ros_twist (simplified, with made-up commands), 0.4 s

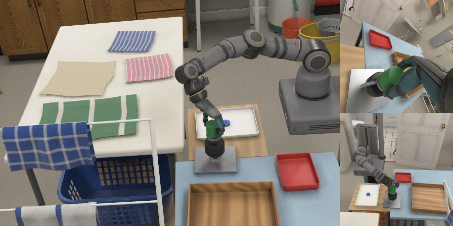R 462 311 157, 1 0 -100, -67 74 -1, 60, tips 13 3 104, 18 75 105, 3 75 105. Base. Camera 467 1647 1221, 8 -80 -59, -99 -3 -10

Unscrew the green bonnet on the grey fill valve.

twist: {linear: {x: -0.003, y: 0.001, z: -0.002}, angular: {x: 0.00, y: 0.01, z: -1.91}}
gripper: {position: 0.059}
thumb: {thumb_x: 0.000, thumb_y: 0.000, thumb_z: 0.000}
index: {index_x: 0.000, index_y: 0.000, index_z: 0.000}
middle: {middle_x: 0.000, middle_y: 0.000, middle_z: 0.000}
cmd_vel: {linear: {x: 0.000, y: 0.000}, angular: {z: 0.000}}
